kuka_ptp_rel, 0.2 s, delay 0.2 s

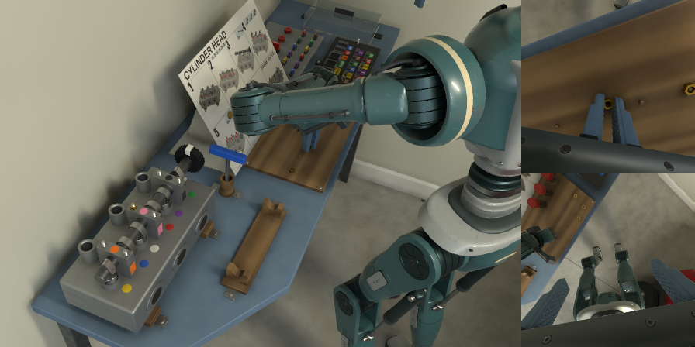R joints 120 32 -87 112 -59 97 -98, 342 -86 416, 0 0 -100, 0 -100 0, 110. L joints 59 42 -92 104 61 -74 74, 388 167 13, 0 0 -100, -14 99 0, 12. Torso joints 476. Base. Camera -415 815 942, 59 -37 -72, -47 -88 7

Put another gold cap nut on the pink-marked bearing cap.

L: PTP_REL {A1 1.86, A2 1.62, A3 2.02, A4 3.40, A5 2.18, A6 -3.24, A7 2.57}
L: GRIP(0.2)
